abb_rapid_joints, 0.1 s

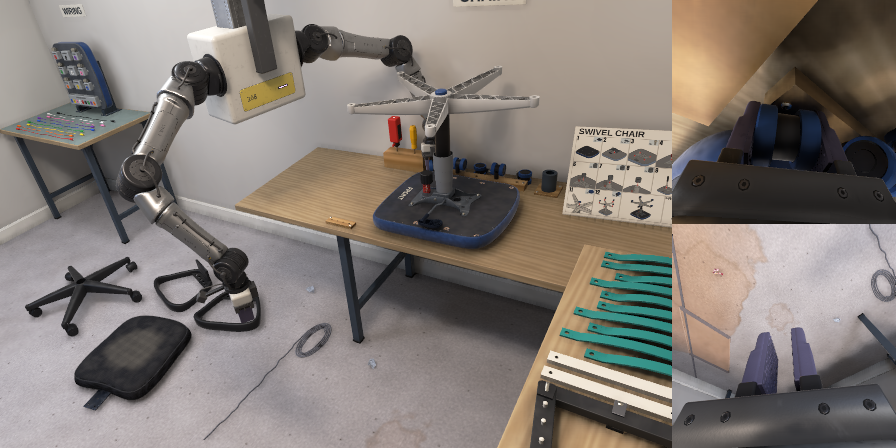R joints 56 55 -106 78 76 -45 -39, 436 -435 711, -1 0 -100, -94 33 1, 18. L joints 31 75 -101 71 143 -17 87, 245 618 682, 17 -15 -97, 69 73 0, 46. Torso joints 404. Base. Camera 1512 -859 1640, -69 50 -52, 65 75 -14
T_ROB_R: MoveAbsJ [56.1,55.4,-105.5,78.1,75.9,-44.7,-39.3], vmax, fine, tool0;
T_ROB_R: g_MoveTo 17.7;
T_ROB_L: MoveAbsJ [31.1,75.1,-100.8,70.8,143.1,-17.4,87.5], vmax, fine, tool0;
T_ROB_L: g_MoveTo 45.5;
Set_torso [404.3];
Set_base [0.0,0.0,0.0];

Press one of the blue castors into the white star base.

T_ROB_R: MoveAbsJ [56.0,55.3,-105.5,78.1,75.9,-44.7,-39.2], vmax, fine, tool0;
T_ROB_L: MoveAbsJ [32.5,76.3,-101.9,72.5,141.5,-17.3,89.2], vmax, fine, tool0;
T_ROB_L: g_MoveTo 35.6;
Set_base [0.1,0.0,0.0];
